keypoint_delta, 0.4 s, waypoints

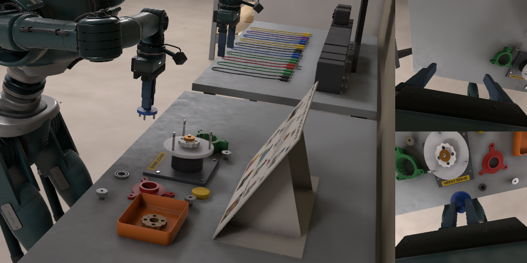R -84 544 1561, -1 100 0, -26 0 -96, 19. L 124 478 1923, 0 100 0, -27 0 -96, 110. Base. Camera 1540, 3 37 93, 100 -8 0

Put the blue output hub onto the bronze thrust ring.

R612500488498500492503500507 L500500500 B500500500
